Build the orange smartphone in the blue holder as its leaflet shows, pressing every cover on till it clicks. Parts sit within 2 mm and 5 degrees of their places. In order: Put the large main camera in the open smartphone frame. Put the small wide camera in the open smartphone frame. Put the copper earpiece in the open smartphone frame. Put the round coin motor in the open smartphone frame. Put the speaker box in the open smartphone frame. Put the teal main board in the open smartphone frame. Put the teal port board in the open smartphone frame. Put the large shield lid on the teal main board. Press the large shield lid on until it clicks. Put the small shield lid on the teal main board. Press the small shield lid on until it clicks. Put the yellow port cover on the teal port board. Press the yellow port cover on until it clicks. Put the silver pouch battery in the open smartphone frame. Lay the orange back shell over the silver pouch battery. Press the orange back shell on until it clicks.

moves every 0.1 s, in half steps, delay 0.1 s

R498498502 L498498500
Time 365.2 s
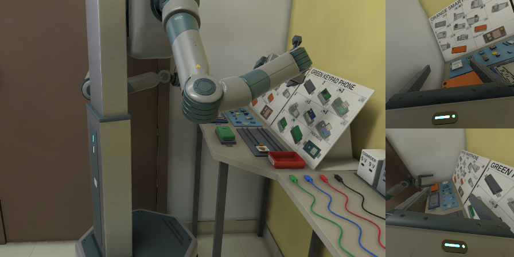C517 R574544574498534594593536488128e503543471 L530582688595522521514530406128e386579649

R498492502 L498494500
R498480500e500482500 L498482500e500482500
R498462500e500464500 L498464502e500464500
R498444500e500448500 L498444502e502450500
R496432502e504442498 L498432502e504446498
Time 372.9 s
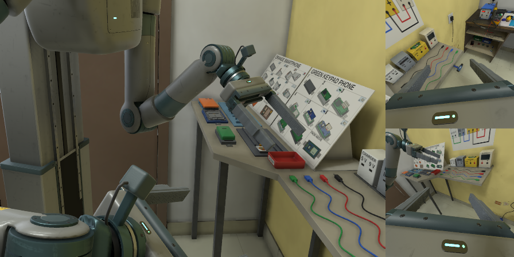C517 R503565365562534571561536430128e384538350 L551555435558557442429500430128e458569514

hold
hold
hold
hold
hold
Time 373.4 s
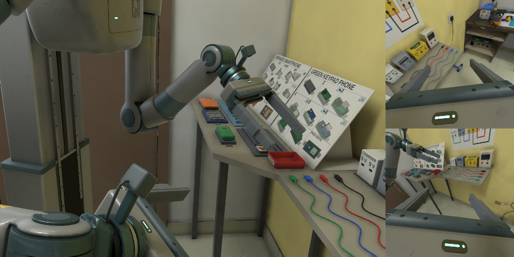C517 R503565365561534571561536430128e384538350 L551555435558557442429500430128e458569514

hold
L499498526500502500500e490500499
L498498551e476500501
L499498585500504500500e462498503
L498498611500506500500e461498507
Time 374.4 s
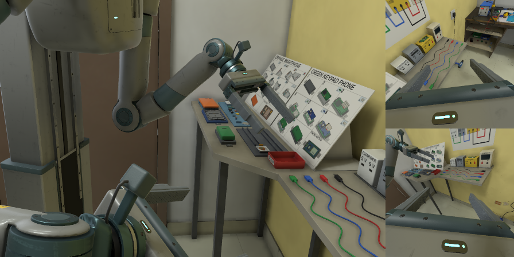C517 R503565365561534571561536430128e384538350 L552555463554558439425500434128e451569520

L500498643e512500595
L500498643502506502500e513496615
L500498645502506502500
L500498645502508502500
L498498645502508500500
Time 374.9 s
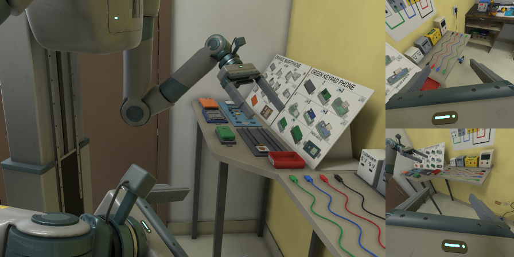C517 R503565365561534571561536430128e384538350 L552556492551559437422500437128e452569540

L494500644500508500500
L490500642500506500500
L484502643500506500500e467456619
L480502642502504500500
L478502642502494500500
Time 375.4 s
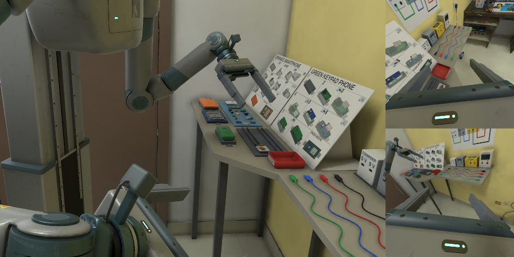C517 R504565365561534571561536430128e384538350 L551556521547559435419500442128e450563565

L474502642500482500500
L469504641500470500500
L465506639500464500500e419482498
L461508638500462498500e420486486
L457508638500460498500e423486479
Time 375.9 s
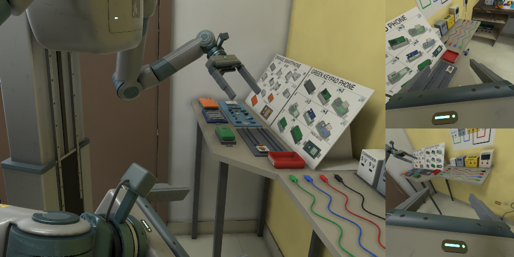C517 R503565366561534571561536430128e384538350 L546557550554560441426500432128e436557576

L453510637500460498500e427486479
L451510637502460500500e433486478
L449512637502462500500e441486479
L447512636500462500500
L447512636500462498500
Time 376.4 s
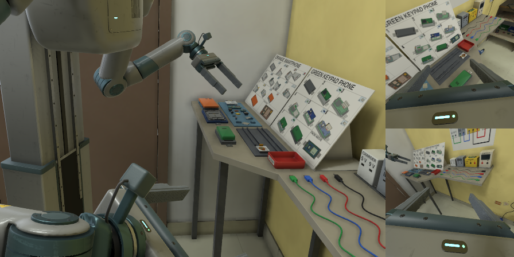C517 R503565366561534571561536430128e384538350 L538558576568559456445500416128e422554573

L447512636500460498500
L449512635500460498500
L447510636500460500500
L447510636500460500500
L447510636500462500500e490496497
